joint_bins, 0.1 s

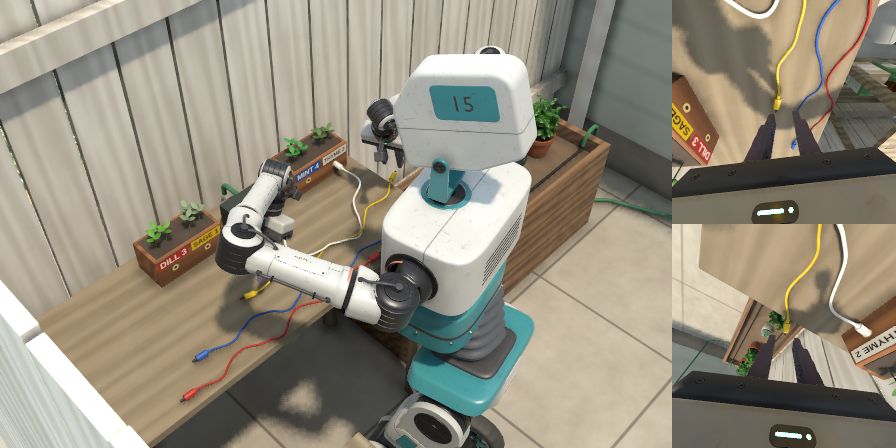R joints 107 61 -111 124 -102 99 -40, 394 -355 85, 9 -40 -91, 98 21 0, 32. L joints 104 21 -109 94 -86 98 -22, 461 171 86, 1 41 -91, -100 3 1, 32. Torso joints 362. Base. Camera -405 1078 1511, 40 -57 -71, -83 -55 -2

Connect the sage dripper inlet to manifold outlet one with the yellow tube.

126 129 127 126 127 125 126 57 127 130 128 129 127 126 124 64 128 128 128 128
